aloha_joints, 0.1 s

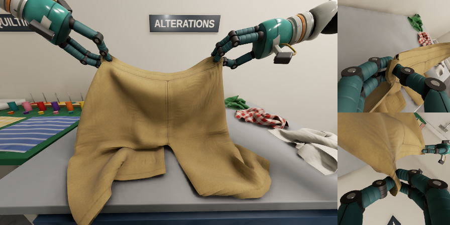R joints 49 44 2 102 97 -74 -82, 548 -142 1020, 29 89 -34, -58 45 68, 0, tips 0 -6 142, 12 10 145, -12 10 146. L joints 105 92 -87 117 -69 24 -66, 549 176 1020, 50 -64 -59, -41 -77 49, 0, tips 0 5 142, 12 -8 145, -12 -8 145. Torso joints 431. Base. Head 0 23. Camera 194 -1 1003, 92 0 -39, 0 -100 0
[1.829, 1.606, -1.513, 2.035, -1.209, 0.427, -1.156, 0.00, 0.000, 0.005, 0.142, 0.012, -0.008, 0.145, -0.012, -0.008, 0.145, 0.863, 0.759, 0.039, 1.776, 1.690, -1.284, -1.438, 0.00, 0.000, -0.006, 0.142, 0.012, 0.010, 0.145, -0.012, 0.010, 0.146, 0.431, 0.000, 0.000, 0.000, -0.002, 0.400]

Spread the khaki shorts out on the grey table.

[1.819, 1.593, -1.509, 2.012, -1.185, 0.431, -1.183, 0.00, 0.000, -0.013, 0.132, 0.012, 0.008, 0.137, -0.012, 0.008, 0.137, 0.874, 0.755, 0.030, 1.754, 1.687, -1.286, -1.447, 0.00, 0.000, 0.012, 0.131, 0.012, -0.007, 0.137, -0.012, -0.008, 0.137, 0.431, 0.024, 0.004, 0.001, -0.003, 0.400]
